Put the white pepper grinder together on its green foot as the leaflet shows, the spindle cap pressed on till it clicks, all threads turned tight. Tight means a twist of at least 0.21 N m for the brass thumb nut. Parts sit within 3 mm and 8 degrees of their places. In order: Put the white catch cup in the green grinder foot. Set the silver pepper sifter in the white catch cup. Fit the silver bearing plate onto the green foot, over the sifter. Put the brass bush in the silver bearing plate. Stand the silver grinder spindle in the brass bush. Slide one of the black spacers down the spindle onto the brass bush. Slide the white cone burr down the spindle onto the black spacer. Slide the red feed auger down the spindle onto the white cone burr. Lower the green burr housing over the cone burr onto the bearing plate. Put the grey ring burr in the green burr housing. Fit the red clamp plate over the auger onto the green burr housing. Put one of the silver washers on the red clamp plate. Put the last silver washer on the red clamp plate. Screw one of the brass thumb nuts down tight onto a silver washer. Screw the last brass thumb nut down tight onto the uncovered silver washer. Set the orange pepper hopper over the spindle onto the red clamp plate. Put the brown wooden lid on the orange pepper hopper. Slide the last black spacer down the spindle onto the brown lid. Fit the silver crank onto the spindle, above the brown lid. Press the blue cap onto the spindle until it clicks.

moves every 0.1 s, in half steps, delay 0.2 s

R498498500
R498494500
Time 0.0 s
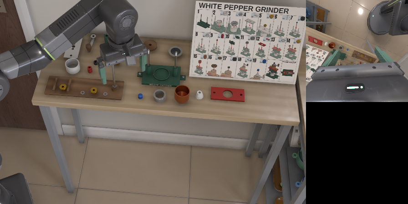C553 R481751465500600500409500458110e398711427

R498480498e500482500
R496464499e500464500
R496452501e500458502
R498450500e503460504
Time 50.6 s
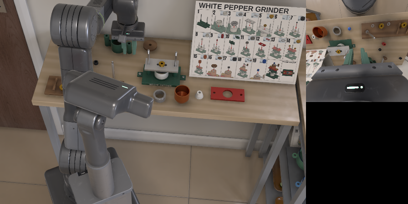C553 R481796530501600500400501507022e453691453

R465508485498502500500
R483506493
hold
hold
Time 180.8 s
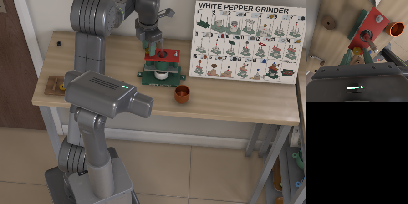C553 R498809544500600500562500421036e463700473

R498498498500500500464
hold
hold
hold
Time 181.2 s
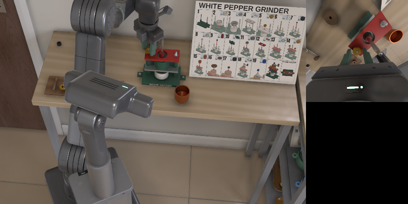C553 R498809544500600500569500427036e463701474

R498498498502508500500
R498498498502544500500
R498498498500584500500
R500498498500600500500
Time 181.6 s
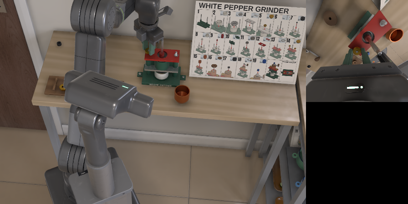C553 R498809544500600500563500422026e463700473

R500498498500602500500
R500498498500602500500
R500498498500602500500
R500498498500604500500
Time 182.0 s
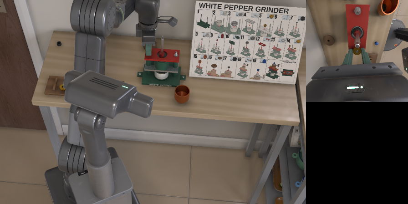C553 R498809544500600500502500400026e463700473

R497498496500604500500
R497498496500602500500
R497498496500602500500
R497498496500604500500
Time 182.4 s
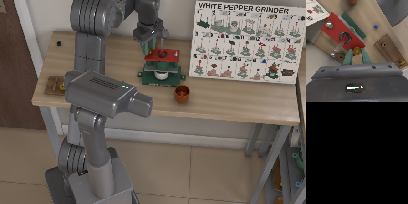C553 R498809544500600500430500428026e463700473

R497498496500604500500
R497498496500604500500
R497498496500604500500
R497498496500604502500
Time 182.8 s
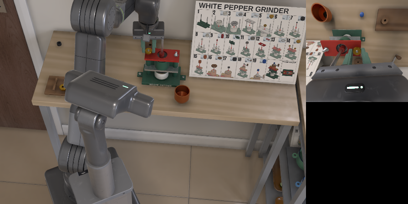C553 R498809544500600500400500509027e463700473

R498498498500604502500
R500498498500604500500
R500498498500598500500
R498498498500560500500
